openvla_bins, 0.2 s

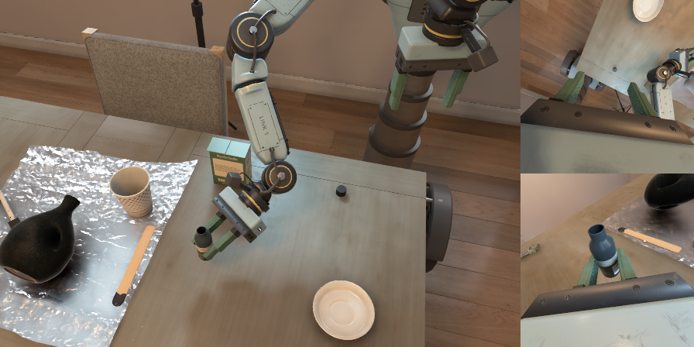R -114 148 852, -73 67 -12, -62 -59 52, 32. L 266 -121 690, 2 65 76, -100 4 -1, 79. Camera 824, -1 -65 -76

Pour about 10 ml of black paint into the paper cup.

113 99 111 128 128 128 59 121 143 162 127 94 87 106
